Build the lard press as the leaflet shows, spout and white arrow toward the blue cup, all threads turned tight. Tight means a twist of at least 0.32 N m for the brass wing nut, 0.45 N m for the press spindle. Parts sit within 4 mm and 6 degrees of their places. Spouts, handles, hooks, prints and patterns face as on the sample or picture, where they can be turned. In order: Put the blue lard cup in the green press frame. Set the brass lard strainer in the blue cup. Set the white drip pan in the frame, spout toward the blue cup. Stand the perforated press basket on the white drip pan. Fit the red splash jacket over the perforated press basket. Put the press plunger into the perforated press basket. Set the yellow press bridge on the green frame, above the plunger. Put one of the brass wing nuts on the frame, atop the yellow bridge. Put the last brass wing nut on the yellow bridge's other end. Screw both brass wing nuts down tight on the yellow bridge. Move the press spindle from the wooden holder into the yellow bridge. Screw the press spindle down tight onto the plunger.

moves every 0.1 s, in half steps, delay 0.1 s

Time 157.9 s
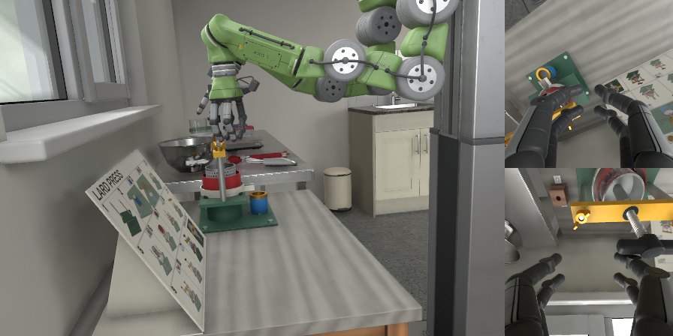C512 R463517557444583495509500400077t518452647i518546646m482548646r482452647e562505571 L483530499501600500459500409015t519515647i518484646m482484646r482516646e556489487

R544502492i500499500
R544502481i500501500
R539502470
R534502462i500503501
R523502457i500504500
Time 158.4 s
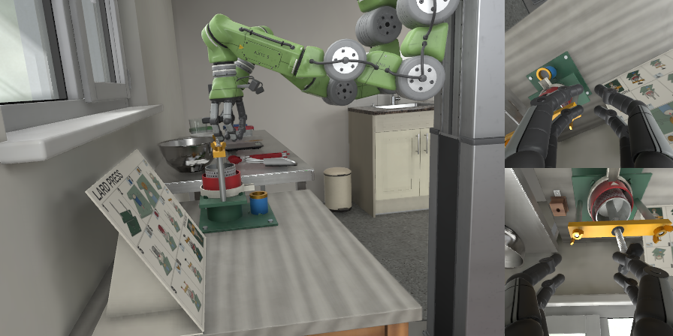C512 R473518553444583495509500400075t518452647i518543647m482548646r482452647e570508570 L483530499501600500459500409015t519515647i518484646m482484646r482516646e556489487

R511502456i500506500
R497502458
R486500462i500507500
R475498472i500508500
R467500479i500509500
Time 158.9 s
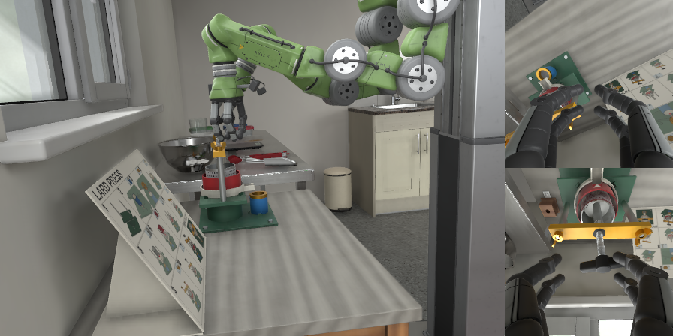C512 R473518543444583495510500400076t518452647i518545647m482548646r482452647e570508566 L483530499501600500459500409015t519515647i518484646m482484646r482516646e556489487

R462500492
R460500504
R461500517
R464500528i500499500e475488508
R472500536i500497500e480490513
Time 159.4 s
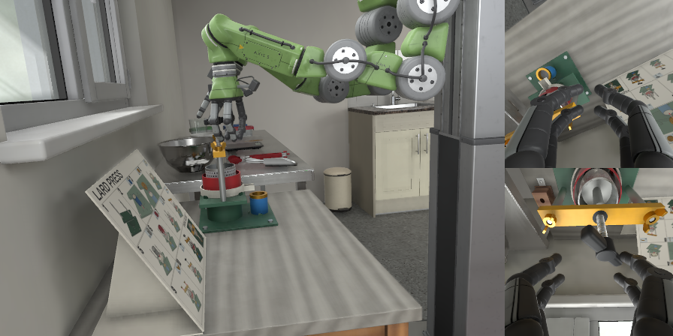C512 R462519543445583495510500400086t518452647i518554647m482548646r482452647e562506565 L483530499501600500459500409015t519515647i518484646m482484646r482516646e556489487

R479500542i500495500e486494517
R489500544i500494500e490500517
R497500545i500492500e497502519
R511500541i500491500e508506518
R525500533i500491500e517508514
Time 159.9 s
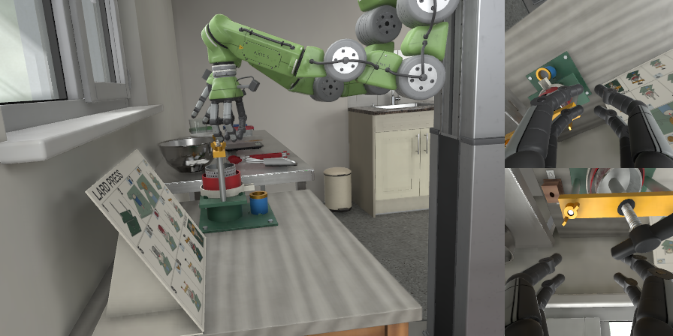C512 R458519554444583495509500400084t518452647i518553646m482548646r482452647e560504569 L483530499501600500459500409015t519515647i518484646m482484646r482516646e556489487

R535500522i500492500e524512511
R542500510i500493501e529510507 Le496502500
R544502501
R545502489
R543504479i500499500
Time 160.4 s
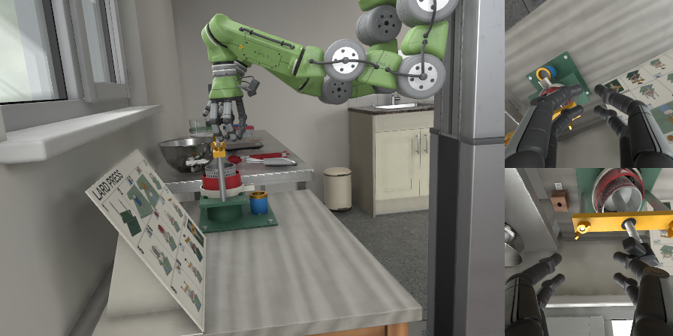C512 R467519557444583495509500400075t518452647i518544647m482548646r482452647e567507571 L483530499501600500459500409015t519515647i518484646m482484646r482516646e556489487

R539504470i500501500
R532504462i500503500
R524502455i500505500
R509500455i500506500
R497500458i500508500
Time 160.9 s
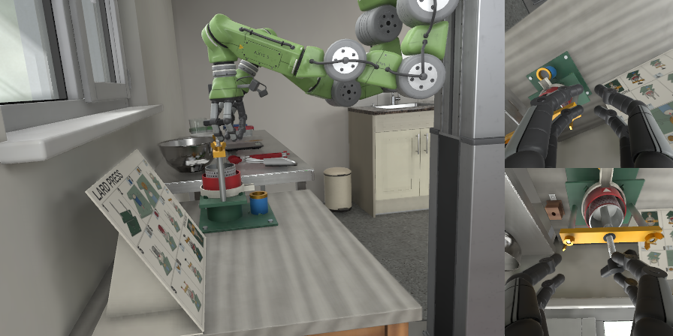C512 R475520549444583495509500400074t518452647i518542647m482548646r482452647e573509569 L483530499501600500459500409015t519515647i518484646m482484646r482516646e556489487

R482500464i500508500
R474500470i500509500
R466500482i500509500
R463500494i500507499
R460500508
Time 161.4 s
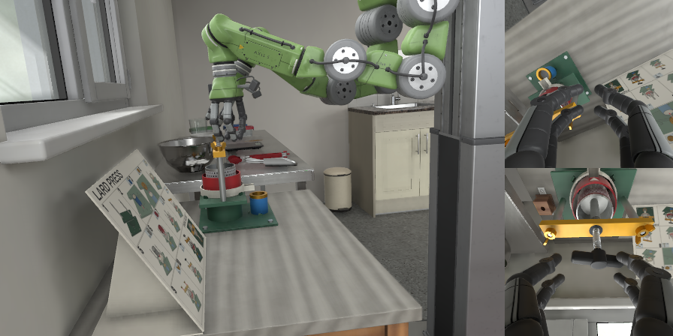C512 R469521541445583495510500400082t518452647i518550647m482548646r482452647e568508565 L483530499501600500459500409015t519515647i518484646m482484646r482516646e556489487

R460500519
R464500528i500499500
R472500536i500497501
R481500541i500495501
R490500542i500493501
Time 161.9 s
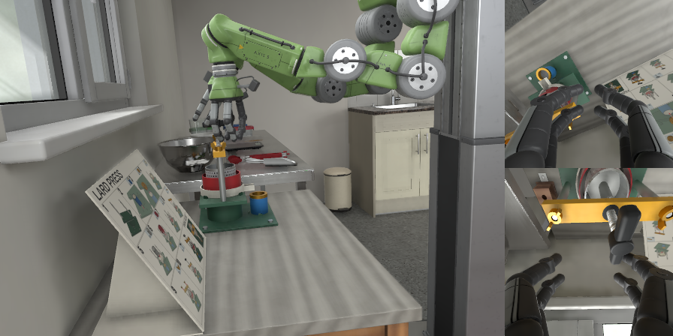C512 R459521547445583495510500400087t518452647i518556646m482548646r482452647e561505566 L483530499501600500459500409015t519515647i518484646m482484646r482516646e556489487

R497500534i500491501
R504498524i500490501
R506498513i500491501
Ri500491500
hold
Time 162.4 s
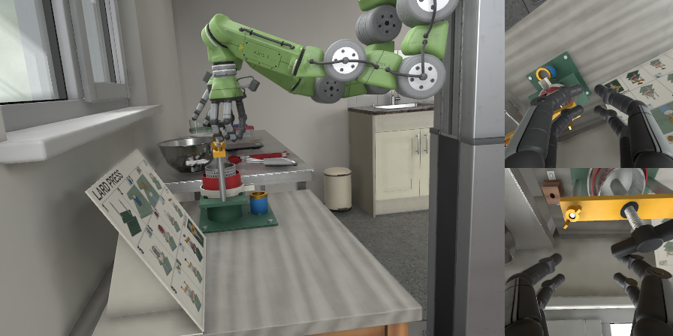C512 R458521554444583495509500400081t518452647i518549647m482548646r482452647e560506569 L483530499501600500459500409015t519515647i518484646m482484646r482516646e556489487

hold
hold
R503480503
R503464501502496499500t500502500i500497500m500497500r500502500
R506458498513480499500t500507500i500499500m500491500r500508500
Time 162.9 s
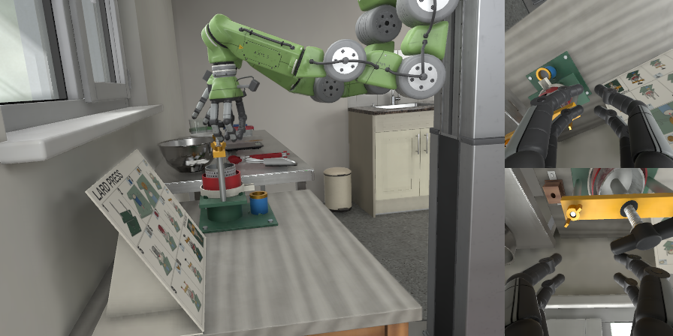C512 R458519554444583495509500400076t518452647i518545646m482548646r482452647e560505569 L483530499501600500459500409015t519515647i518484646m482484646r482516646e556489487

R509466492526462495500t500511500i500502500m500488500r500512500
R514474483535444489500t500510500m500488500r500512500
R518478477541432484500t500511500m500488500r500512500
R521484473541426480500t500505500i500498500m500497500r500503500
R520490472540422476500t500509498i500482498m500487497r500513497
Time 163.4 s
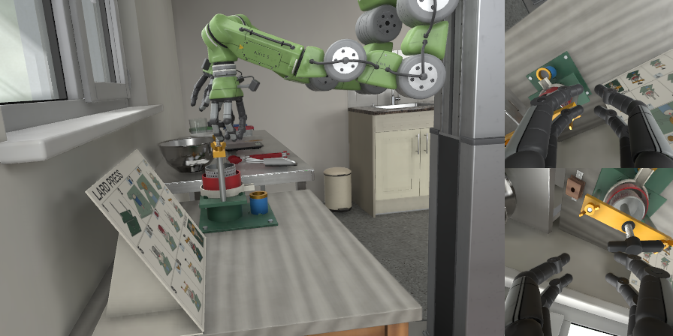C512 R461512550454589496552523418063t518467647i518546646m482533647r482467647e556496567 L483530499501600500459500409015t519515647i518484646m482484646r482516646e556489487

R518494475535420474500t500502500i500498500m500498500r500502500
R517496478530418474500t500504500i500496500m500496500r500504500
R517500479528416473500i500496501
R517504479523414473500i500489500e461462484
R517508479517414473500t500510498i500485498m500486497r500515497e456482484
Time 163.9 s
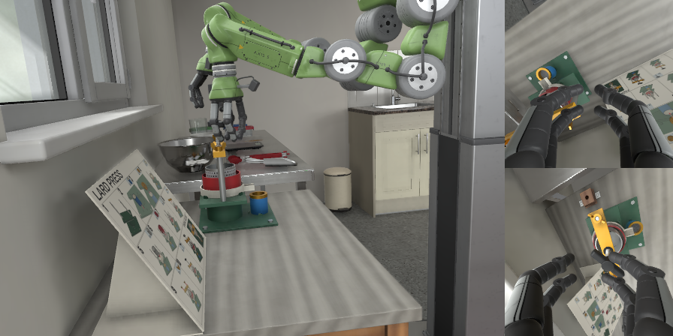C512 R466511544480598498597520484047t518472646i518536647m482527646r482472646e550479563 L483530499501600500459500409015t519515647i518484646m482484646r482516646e556489487

R517510479513416475500t500521493i500471491m500469489r500531488e461486484
R517512479509422481500t500499501i500499501m500502501r500498501e472484486
R518518481504430485500i500505502r500488503e482496488
R516524487501450491500i500512504e491510493
R512530493501470497500t500502501i500499501m500499502r500501502e497518497
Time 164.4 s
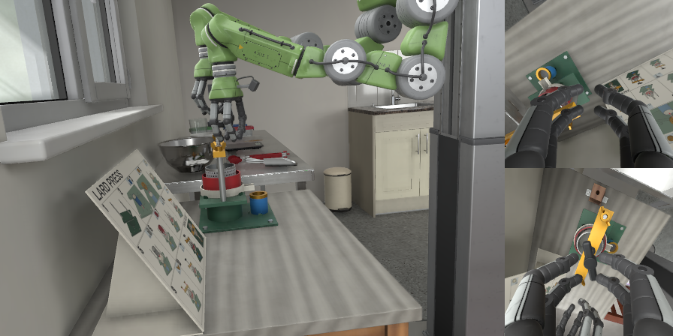C512 R470515538499600500586501551032t518476646i518524646m482522646r482478646e542475559 L483530499501600500459500409015t519515647i518484646m482484646r482516646e556489487

R507534497500486500500m500496500r500504500e502522499
R504532498t500506500m500495500r500505500
R503524501t500505500i500495500m500494500r500505500
R503514501500500500500t500505500i500496500
Rt500505500i500496500m500495500r500505500
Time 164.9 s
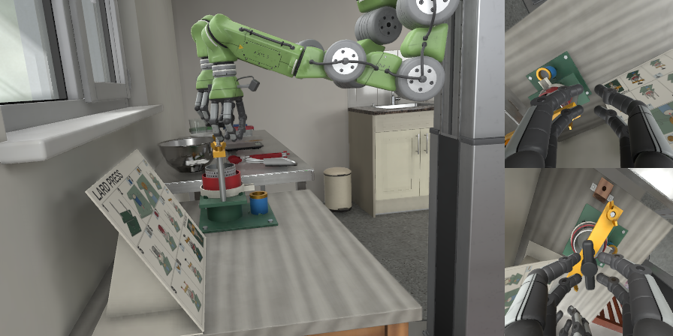C512 R471523537500600500581500559022t518482647i518520646m482518647r482481647e543480559 L483530499501600500459500409015t519515647i518484646m482484646r482516646e556490487

Rt500505500i500495500m500494500r500505500
Rt500505500m500499500r500505500
Rt500500499i500495500r500505500
Rt500500499i500495500r500501500
Rt500508497i500491497m500488496r500509496
Rt500522491i500474487m500470485r500527486
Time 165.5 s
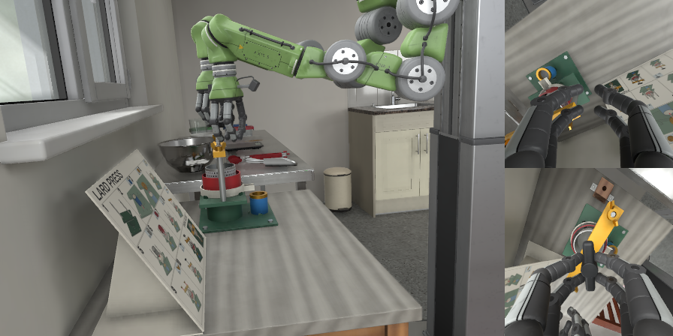C512 R471524537500600500581500559014t518485647i518515647m482516647r482487647e543481559 L483530499501600500459500409015t519515647i518484646m482484646r482516646e556490487

Rt500532482i500460473m500457471r500541472
Rt500534479i500457469m500454467r500544468
Ri500457469
R503498503
R503500503
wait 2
R503500503500522500500
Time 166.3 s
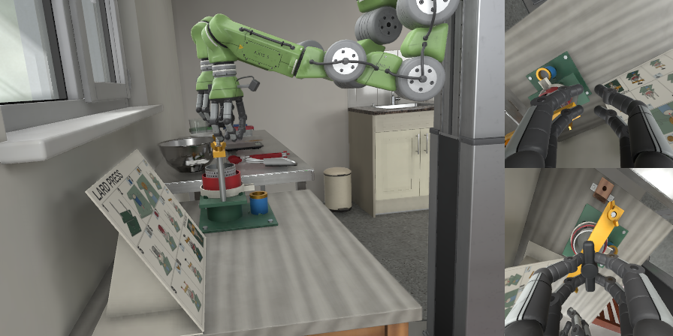C512 R471524537500600500581500559009t518488646i518513646m482514646r482489646e543481559 L483530499501600500459500409015t519515647i518484646m482484646r482516646e556490487

R503500503500546500500
R503500503500568500500
R503500503500584500500e496508500
R503500503500592500500
R503500503500594500500e494506502
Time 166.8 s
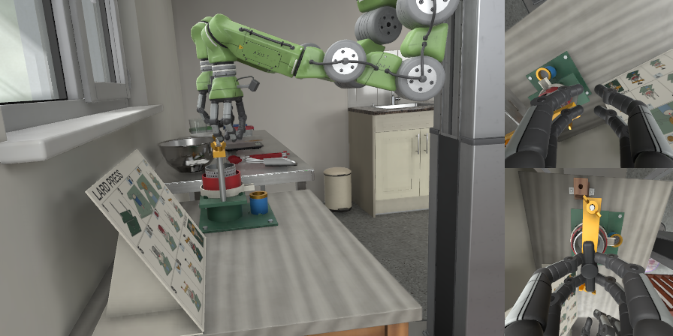C512 R471524537500600500600500509009t518488646i518513646m482514646r482489646e542483559 L483530499501600500459500409015t519515647i518484646m482484646r482516646e556489487

R503500503500596500500e496502502
R505500502500594500500e499498503
R505500502500578500500e499498503
R505500502500562500500i500459470r500541470
R505500502500546500500t502535479i500462472r500537472
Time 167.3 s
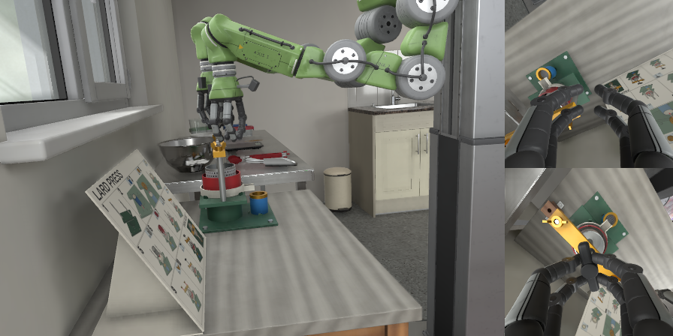C512 R471524538500600500579500438009t516485647i518510645m482518647r482493645e542483559 L483530499501600500459500409015t519515647i518484646m482484646r482516646e556489487

R504500500500536500500t504537478i500464473m500449465r500534474e498502501 Le496502500
R504500500500524500500i500465474r500533475
Ri500466475r500531477
R504500500498514501500
hold
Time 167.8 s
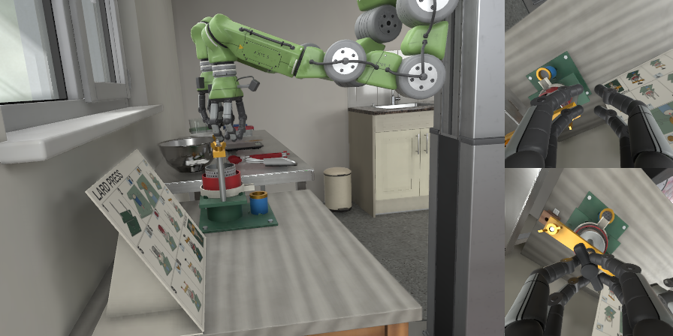C512 R471524538500600501569500428009t514482647i518507645m482522648r482495644e542483559 L483530499501600500459500409015t519515647i518484646m482484646r482516646e556489487

Ri499467475m499446464r499531477
Rt503531484i499474483m499456476r499524484
Rt502511496i500490495m500483495r500509495
Rt500499500i500501500m500500501r500499500
Rt501499500m500501500r500499500
Rt501499500i500502500m500501500r500499500
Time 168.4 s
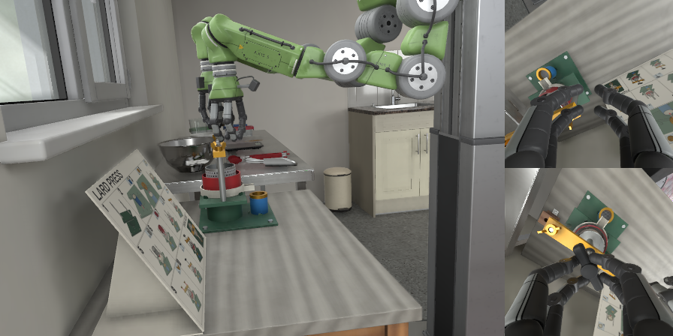C512 R471524538500600500567500426013t514480648i518508645m482524649r482493645e542483559 L483530499501600500459500409015t519515647i518484646m482484646r482516646e556489487

Rt501499500i500502500m500501499r500498500
Rt501497499i500508500m500503499r500492500
Rt502494499i500515501m500505498r500481501
Rt502494498r500483501
Rt503497499i500509501m500501499r500489501
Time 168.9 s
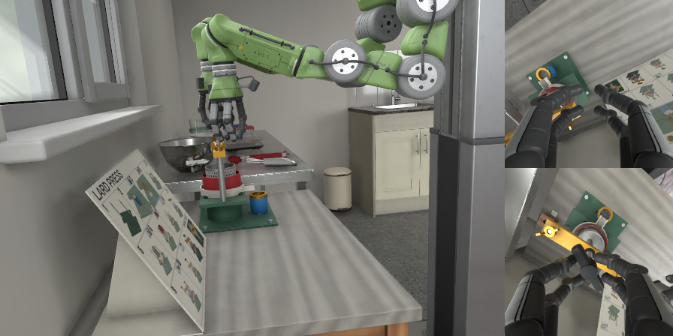C512 R471525538500600500564500424028t515474647i518518646m482529647r482482646e542484559 L483530499501600500459500409015t519515647i518484646m482484646r482516646e556489487

R503494501t502502500m500497500 L506500498
R503478501m500495500 L515508485
R504460505 L526518469
R515454515t501501500 L540530452e536544478
R529460533 L549536442501500502500t500503500i500497500m500497500r500502500
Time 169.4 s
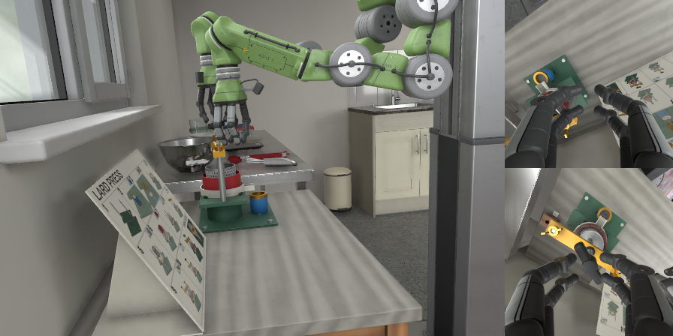C512 R471519538500600500564500423033t518475647i518524646m482526647r482475646e542481559 L486533494500600500459500409015t519515647i518484646m482484646r482516646e559491485

R550482557 L545532448t500509500i500492500m500491500r500508500
R566502572 L534520462t500514500i500486500m500486500r500513500
R578540571 L521514478t500517500i500483500m500483500r500517500
R581566561t500497500i500504501m500503500r500497501 L513508490497500499500t500514500i500485500m500485500r500515500
R583584547t500491500i500510501m500508500r500491501e545540518 Li500490500e496520500
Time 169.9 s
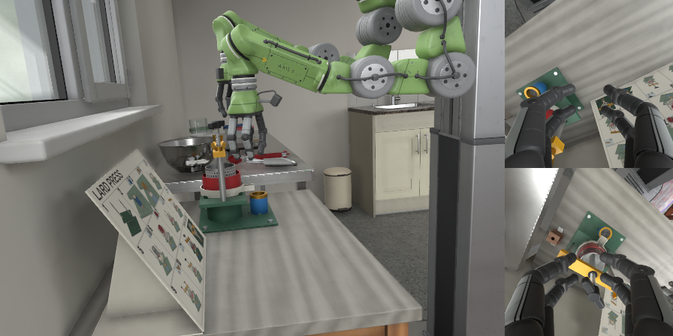C512 R486521553499600499564500423033t519475647i518524646m482525647r482475646e556483567 L495539484499600501459500409046t519532647i518469647m482469647r482530647e569500480

R585590535t500488500i500513500m500512500r500487500 L502502499
R594588531
R601582533
R599564532 L504496500r500501500
R591552530
